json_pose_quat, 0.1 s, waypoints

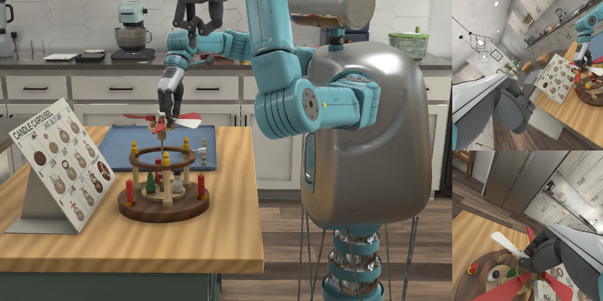R 506 -42 257, -5 5 -100, 42 91 3, 0, tips 16 37 124, 16 59 125, 6 45 63. L 420 316 502, 23 -12 -97, -87 42 -25, 0, tips 21 -44 80, 17 -47 124, 6 -43 74. Base. Camera 327 1444 626, 2 -96 -30, -100 -2 0
{"right": {"position": [0.506, -0.042, 0.257], "rotation": [0.028, -0.214, -0.976, -0.020], "gripper": 0.000, "thumb": [0.016, 0.037, 0.124], "index": [0.016, 0.059, 0.125], "middle": [0.006, 0.045, 0.063]}, "left": {"position": [0.420, 0.316, 0.502], "rotation": [0.066, -0.529, 0.839, -0.110], "gripper": 0.000, "thumb": [0.021, -0.044, 0.080], "index": [0.017, -0.047, 0.124], "middle": [0.006, -0.043, 0.074]}, "base": [0.000, 0.000, 0.000]}

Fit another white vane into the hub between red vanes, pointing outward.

{"right": {"position": [0.504, -0.052, 0.257], "rotation": [0.033, -0.058, -0.998, -0.013], "thumb": [0.017, 0.047, 0.121], "index": [0.017, 0.051, 0.123]}, "left": {"rotation": [0.068, -0.528, 0.839, -0.110], "thumb": [0.022, -0.045, 0.081], "index": [0.017, -0.048, 0.125], "middle": [0.007, -0.043, 0.075]}}
